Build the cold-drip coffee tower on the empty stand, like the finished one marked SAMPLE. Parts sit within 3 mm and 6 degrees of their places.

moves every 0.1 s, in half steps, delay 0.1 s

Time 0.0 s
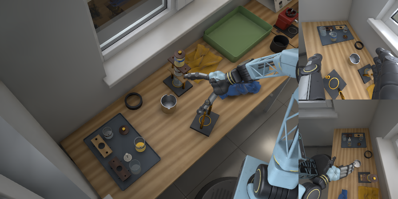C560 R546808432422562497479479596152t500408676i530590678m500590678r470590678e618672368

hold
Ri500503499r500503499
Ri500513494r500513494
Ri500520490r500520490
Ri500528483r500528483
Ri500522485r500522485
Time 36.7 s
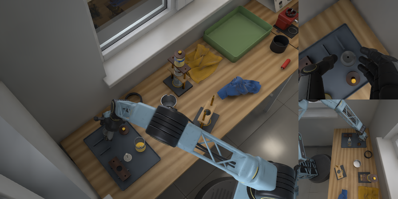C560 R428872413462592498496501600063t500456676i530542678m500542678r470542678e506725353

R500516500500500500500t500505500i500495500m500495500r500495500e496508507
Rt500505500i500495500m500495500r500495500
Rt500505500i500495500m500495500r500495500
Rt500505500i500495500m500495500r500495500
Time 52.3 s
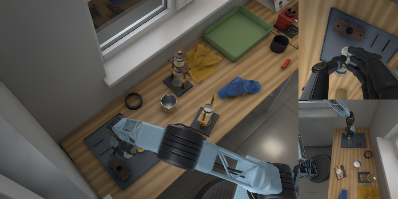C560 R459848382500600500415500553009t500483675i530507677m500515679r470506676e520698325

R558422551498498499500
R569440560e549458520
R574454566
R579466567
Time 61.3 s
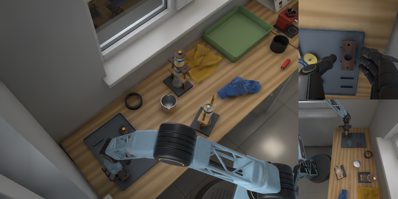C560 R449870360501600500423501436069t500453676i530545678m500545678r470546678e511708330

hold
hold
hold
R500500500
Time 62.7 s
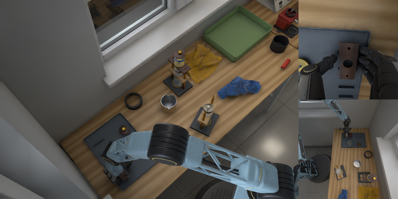C560 R448881359502600499423501436062t500456676i530541678m500541678r470542678e507716332

Rt500505500i500494500m500494500r500495500
Rt500506500i500494500m500494500r500494500
Rt500502500i500494500m500494500r500494500
Ri500499499m500499499r500499499
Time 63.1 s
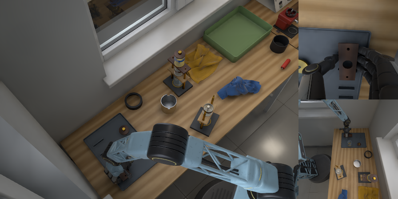C560 R449881360501600499423501436053t500460677i530535679m500536679r470536679e507716332

Rt500507498i500497499m500497499r500498499
Rt500514496i500495498m500495498r500496498
Rt500518495i500492498m500492498r500493498
Rt500516496
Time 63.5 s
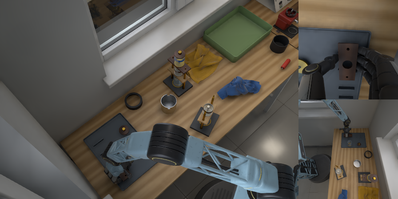C560 R449881360501600499423501436051t500461676i530535678m500536678r470536678e507716332

Rt500515497m500491498r500492499
hold
hold
R500478500
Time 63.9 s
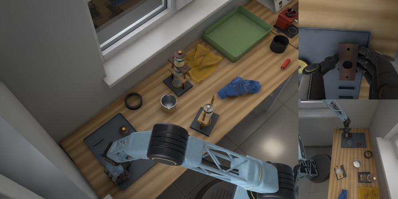C560 R449881360501600499423501436051t500461676i530535678m500535678r470536678e507716332

R502454501500502500500
R512426507500510500500
R526414516500520500500e544440482
R548422529500524500500
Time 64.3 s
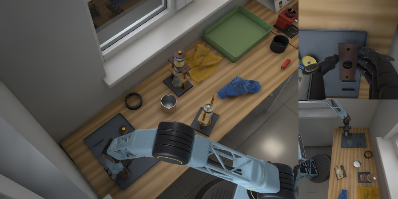C560 R451867361501600500418501442051t500461676i530535678m500535678r470536678e514706330

R572442539500524500500
R585456549500524500500
R587460553499524497500
R588462551499524497500
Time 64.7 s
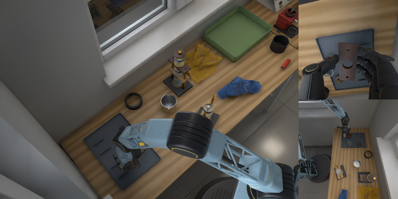C560 R468856371501600499409500458051t500461676i530535678m500535678r470536678e525694333

R588464551499524497500
R589464554500524500500e549462511
R587464553500524500500
R586462550501522498500
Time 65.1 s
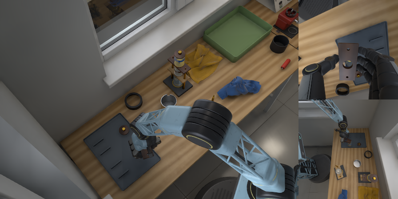C560 R489848383500600499403500477051t500461676i530535678m500535678r470536678e537685336

R588462551499522497500
R588462551499524497500
R587464553501524498500
R586464550501524498500
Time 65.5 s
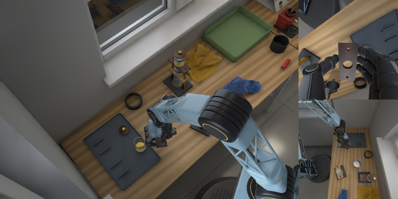C560 R506840393500600499400500492051t500461676i530535678m500535678r470536678e549678339

R588462551499524497500
R587462553498522499500
R587464553500522500500
R588464551501524498500e542482500
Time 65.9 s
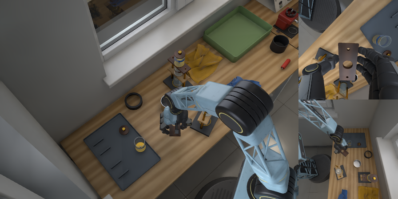C560 R525832404500600498400500509051t500461676i530535678m500535678r470536678e561673342

R588464551501524498500e538484500
R585464552501524498500
R587462553499524497500
R588462551499522497500
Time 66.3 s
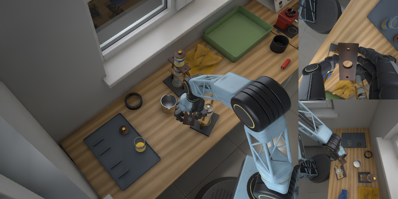C560 R546824416500600498404501529051t500461676i530535678m500535678r470536678e569670342

R586466550501522498500
R582480550501526498500
R573498545501526498500
R548520529501522498500
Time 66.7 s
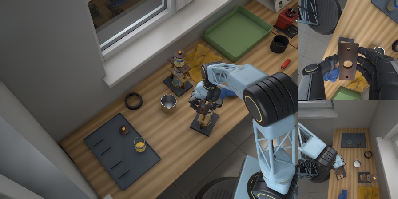C560 R561820425500600499410501544051t500461676i530535678m500535678r470536678e575669346

R523532512501514498500
R505524503501508498500
hold
R498500499500500500500
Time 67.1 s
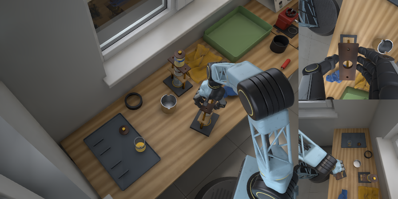C560 R564825427501600499414501551051t500461676i530535678m500535678r470536678e572671349

hold
hold
hold
hold
R500502500
